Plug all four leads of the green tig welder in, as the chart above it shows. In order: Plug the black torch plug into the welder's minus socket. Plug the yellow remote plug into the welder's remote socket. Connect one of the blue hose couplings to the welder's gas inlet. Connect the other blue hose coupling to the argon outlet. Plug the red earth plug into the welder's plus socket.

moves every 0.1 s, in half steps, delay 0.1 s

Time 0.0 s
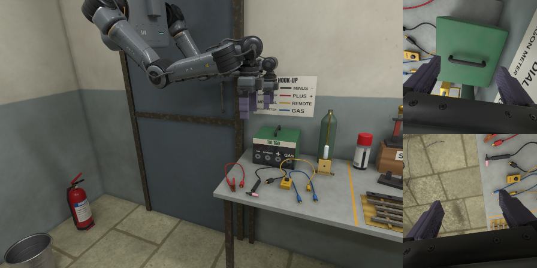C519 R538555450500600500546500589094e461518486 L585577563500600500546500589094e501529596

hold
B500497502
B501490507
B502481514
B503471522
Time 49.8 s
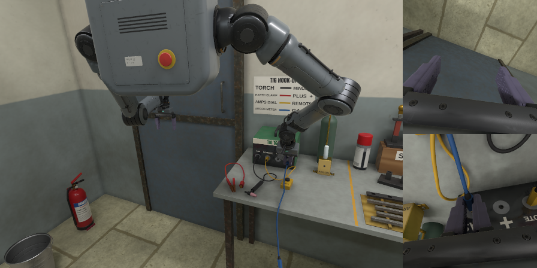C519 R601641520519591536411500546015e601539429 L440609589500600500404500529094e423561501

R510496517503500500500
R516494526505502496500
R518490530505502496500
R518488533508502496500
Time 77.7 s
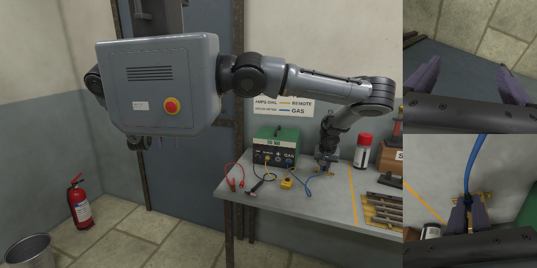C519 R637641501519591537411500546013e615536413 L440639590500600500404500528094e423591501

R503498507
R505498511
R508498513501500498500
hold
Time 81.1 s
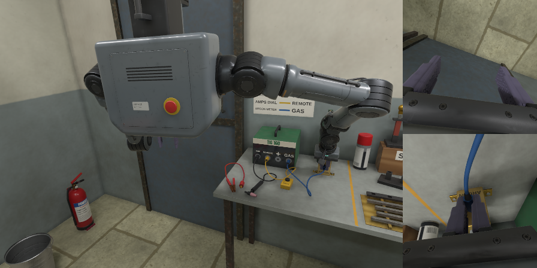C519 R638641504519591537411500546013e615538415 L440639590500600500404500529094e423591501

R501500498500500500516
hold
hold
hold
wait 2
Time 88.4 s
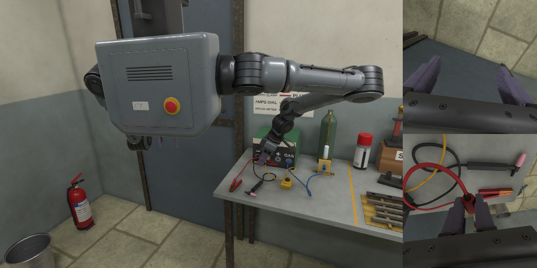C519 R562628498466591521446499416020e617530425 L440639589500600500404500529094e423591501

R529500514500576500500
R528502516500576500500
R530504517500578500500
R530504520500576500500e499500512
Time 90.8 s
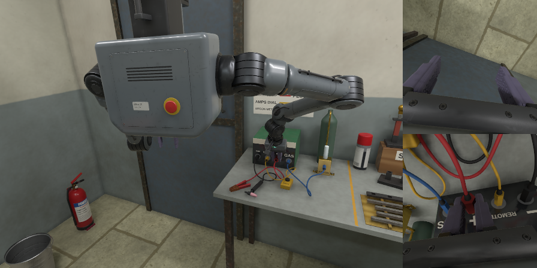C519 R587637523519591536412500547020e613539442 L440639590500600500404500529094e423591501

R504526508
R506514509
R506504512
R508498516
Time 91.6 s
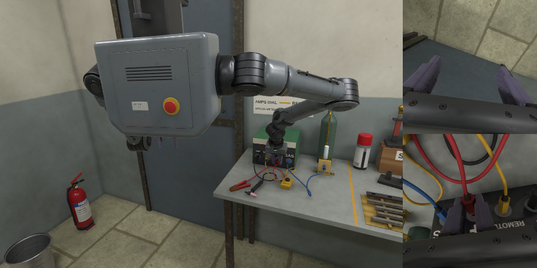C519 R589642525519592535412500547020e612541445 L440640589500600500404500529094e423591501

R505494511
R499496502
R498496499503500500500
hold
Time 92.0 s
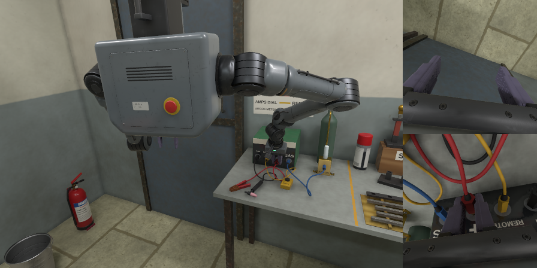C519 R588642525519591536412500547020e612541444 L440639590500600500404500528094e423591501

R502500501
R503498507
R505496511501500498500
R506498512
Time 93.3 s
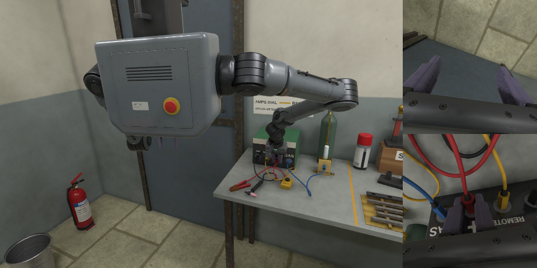C519 R590642528519591537412500547020e612541446 L439640589500600500404500529094e423591501

R517488532508502496500
R518486533
R520484537511500495500
R522484538
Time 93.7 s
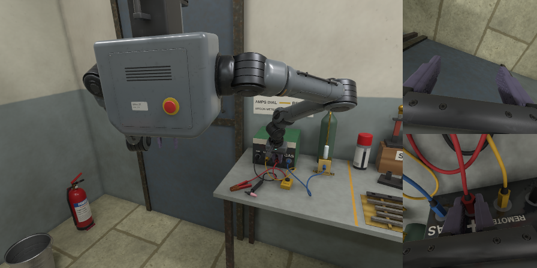C519 R590642528519591537412500547020e611541446 L439640588500600500404500529094e423591501

hold
hold
R514488528508502496500
R510492517504502498500
R504496505503502500500e501498498
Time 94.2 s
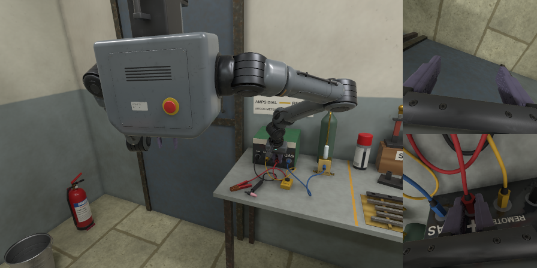C519 R590642528520591536412500547020e611541446 L439640589500600500404500528094e423591501

R500500497500500500500e502494501
R499500494
hold
hold
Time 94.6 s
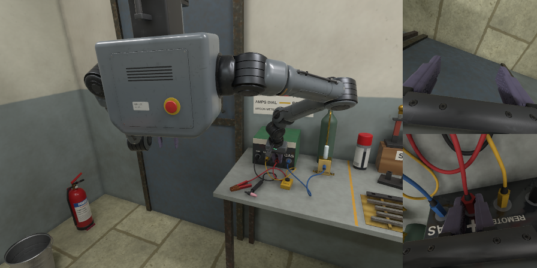C519 R590642528519591536412500547020e612541446 L440639590500600500404500528094e423591501

R501500498
hold
hold
R500500497
R500500500
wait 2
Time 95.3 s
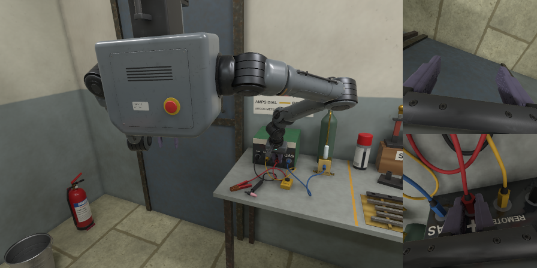C519 R590642528519591536412500547020e612541447 L440639589500600500404500529094e423591501

hold
R501500498500500500514
hold
hold
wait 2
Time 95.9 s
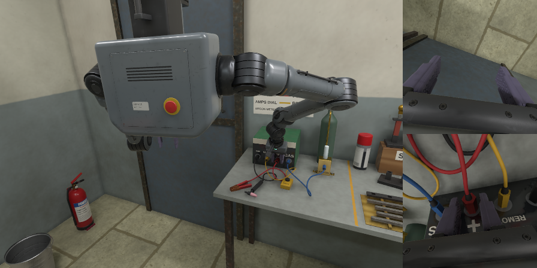C519 R590642528519591536412500547034e612541446 L440639589500600500404500529094e423591501

R497496498
R494488491500500500505
R492474484
R489460477500500500515
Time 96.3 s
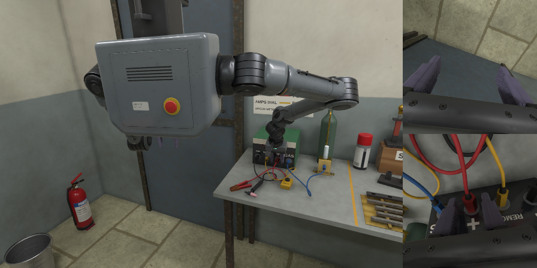C519 R589640527519591536412500547039e612540446 L440639590500600500404500529094e423591501

R483446468
R479434458500500500521
R475430450
R472434443499500502520
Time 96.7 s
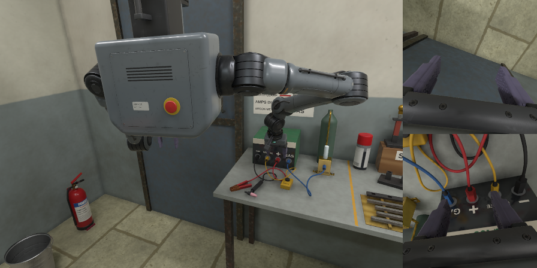C519 R584625517519591536412500547074e615534437 L440639589500600500404500529094e423591501

R473444446
R476458451500500500506
R481472464
R488484476
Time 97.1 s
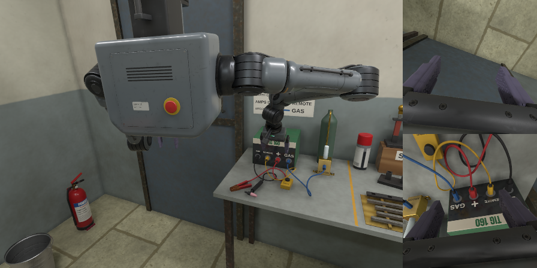C519 R579615507519591537412500547094e617530431 L440639589500600500404500529094e423591501

R494492488
hold
hold
hold
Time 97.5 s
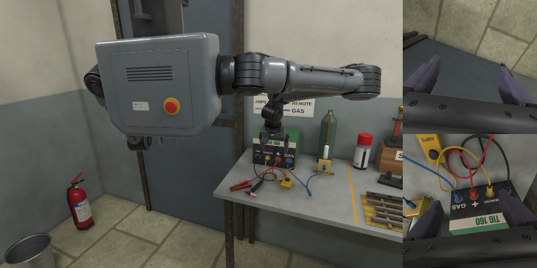C519 R578614505519591537412500547094e617529430 L440639590500600500404500529094e423591501

hold
hold
hold
hold
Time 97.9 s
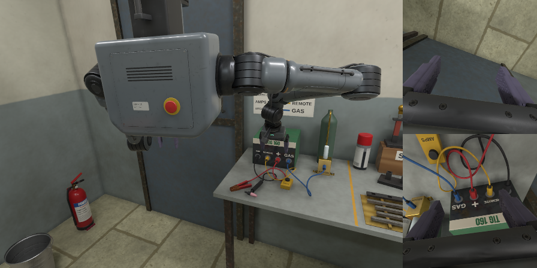C519 R578614505519591537412500547094e617530430 L440639589500600500404500529094e423591501

hold
hold
hold
hold
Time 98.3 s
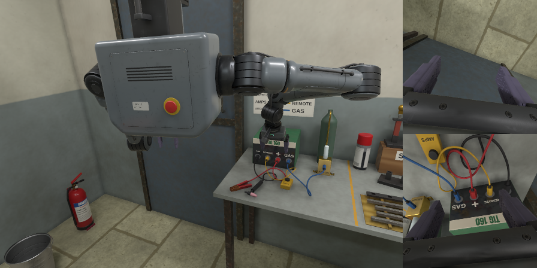C519 R578614505519591536412500547094e617530430 L440639589500600500404500529094e423591501

done
